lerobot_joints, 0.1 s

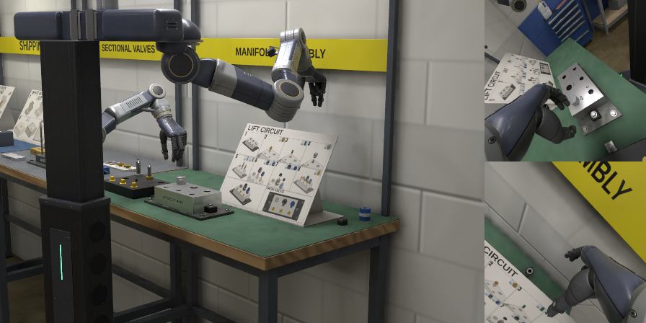R joints 49 73 -53 82 49 -87 21, 604 -330 351, 0 0 -100, 100 -9 0, 96, tips 15 -12 123, 24 105 124, 6 106 125, -10 40 66, -21 39 60. L joints 26 38 -36 77 62 -107 -82, 461 130 153, 0 -1 -100, 27 96 -1, 41, tips 15 -19 125, 24 -75 126, 6 -75 126, -10 -40 66, -22 -40 59. Torso joints 775. Base. Camera -1381 -1355 571, 83 53 -18, 54 -84 0
{"right_j1.pos": 49.0, "right_j2.pos": 72.8, "right_j3.pos": -53.3, "right_j4.pos": 81.6, "right_j5.pos": 49.2, "right_j6.pos": -87.0, "right_j7.pos": 21.0, "right_grip.pos": 100, "right_thumb_x.pos": 15.1, "right_thumb_y.pos": -12.3, "right_thumb_z.pos": 123.0, "right_index_x.pos": 24.0, "right_index_y.pos": 105.4, "right_index_z.pos": 124.3, "right_middle_x.pos": 6.1, "right_middle_y.pos": 106.3, "right_middle_z.pos": 125.3, "right_ring_x.pos": -10.1, "right_ring_y.pos": 40.3, "right_ring_z.pos": 66.3, "right_little_x.pos": -21.4, "right_little_y.pos": 38.7, "right_little_z.pos": 59.9, "left_j1.pos": 26.4, "left_j2.pos": 38.4, "left_j3.pos": -36.4, "left_j4.pos": 76.8, "left_j5.pos": 62.0, "left_j6.pos": -106.9, "left_j7.pos": -82.5, "left_grip.pos": 43, "left_thumb_x.pos": 15.0, "left_thumb_y.pos": -18.9, "left_thumb_z.pos": 124.7, "left_index_x.pos": 24.1, "left_index_y.pos": -74.9, "left_index_z.pos": 125.8, "left_middle_x.pos": 6.3, "left_middle_y.pos": -74.9, "left_middle_z.pos": 125.6, "left_ring_x.pos": -9.7, "left_ring_y.pos": -40.3, "left_ring_z.pos": 65.8, "left_little_x.pos": -21.6, "left_little_y.pos": -39.6, "left_little_z.pos": 59.1, "t1.pos": 775.2, "forward.pos": 0.0, "left.pos": 0.0, "turn_left.pos": 0.0}

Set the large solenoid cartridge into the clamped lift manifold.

{"right_j1.pos": 49.0, "right_j2.pos": 72.8, "right_j3.pos": -53.3, "right_j4.pos": 81.5, "right_j5.pos": 49.1, "right_j6.pos": -86.9, "right_j7.pos": 20.9, "right_grip.pos": 100, "right_thumb_x.pos": 14.9, "right_thumb_y.pos": -12.0, "right_thumb_z.pos": 123.1, "right_index_x.pos": 24.0, "right_index_y.pos": 105.4, "right_index_z.pos": 124.3, "right_middle_x.pos": 6.1, "right_middle_y.pos": 106.3, "right_middle_z.pos": 125.3, "right_ring_x.pos": -10.1, "right_ring_y.pos": 40.5, "right_ring_z.pos": 66.2, "right_little_x.pos": -21.5, "right_little_y.pos": 38.9, "right_little_z.pos": 59.8, "left_j1.pos": 32.5, "left_j2.pos": 34.6, "left_j3.pos": -32.2, "left_j4.pos": 80.8, "left_j5.pos": 56.7, "left_j6.pos": -101.8, "left_j7.pos": -72.3, "left_grip.pos": 43, "left_thumb_x.pos": 15.1, "left_thumb_y.pos": -18.6, "left_thumb_z.pos": 124.7, "left_index_x.pos": 24.1, "left_index_y.pos": -75.0, "left_index_z.pos": 125.8, "left_middle_x.pos": 6.3, "left_middle_y.pos": -75.0, "left_middle_z.pos": 125.6, "left_ring_x.pos": -9.7, "left_ring_y.pos": -40.2, "left_ring_z.pos": 65.2, "left_little_x.pos": -21.7, "left_little_y.pos": -39.7, "left_little_z.pos": 58.7, "t1.pos": 775.5, "forward.pos": -0.1, "left.pos": 0.2, "turn_left.pos": 0.0}
